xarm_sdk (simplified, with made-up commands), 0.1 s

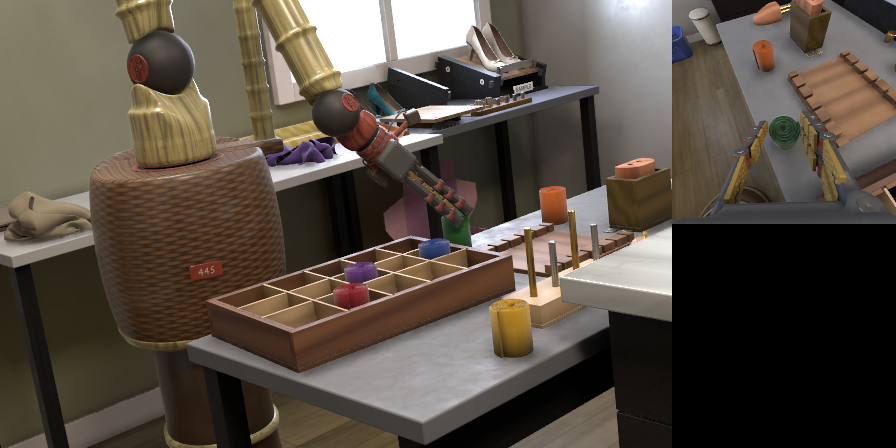R 352 436 80, -1 67 -74, 100 0 -1, 53. Camera 2051 -202 498, -95 24 -23, 27 95 -14
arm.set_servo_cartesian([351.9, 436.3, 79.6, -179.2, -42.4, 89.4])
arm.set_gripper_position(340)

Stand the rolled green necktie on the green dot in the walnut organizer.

arm.set_servo_cartesian([351.9, 436.3, 79.5, -179.3, -42.4, 89.4])
arm.set_gripper_position(301)
